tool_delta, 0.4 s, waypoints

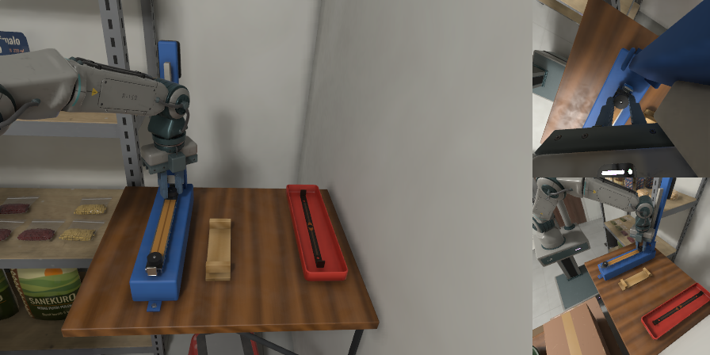R -187 486 707, -4 100 4, 79 1 61, 26. Base. Camera 575, 4 53 85, 100 -7 0

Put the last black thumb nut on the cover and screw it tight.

R501498500494500600492 B500500500
